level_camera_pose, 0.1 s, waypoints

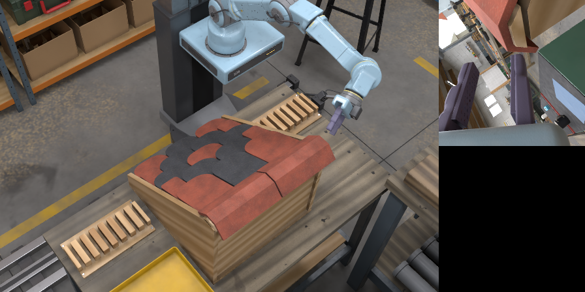R 356 1331 1035, -49 48 -73, 39 87 31, 34. Base. Camera 1723, 1 81 59, 100 -2 0
R589833509451548427539587531034 B500500500

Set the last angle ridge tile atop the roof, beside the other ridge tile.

R591824522450547427537588531065
